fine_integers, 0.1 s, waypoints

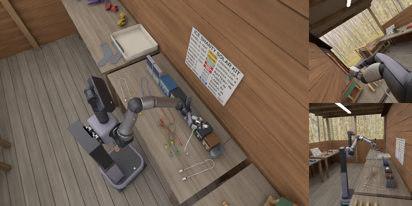R 418 -486 1367, 36 -93 1, -93 -36 0, 1, tips 12 30 104, 13 50 105, 5 37 53, -9 36 47. Base. Camera -97 -586 2340, 37 36 -86, 70 -71 1
41777,-48617,136695,14688,-10095,14780,117,1190,3005,10367,1321,5035,10496,544,3728,5313,-861,3632,4658,0,0,0

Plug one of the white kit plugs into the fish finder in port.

40477,-47149,128036,16613,-9993,14856,0,1694,5425,9254,1781,2455,9221,541,3729,5302,-859,3635,4650,18,36,6
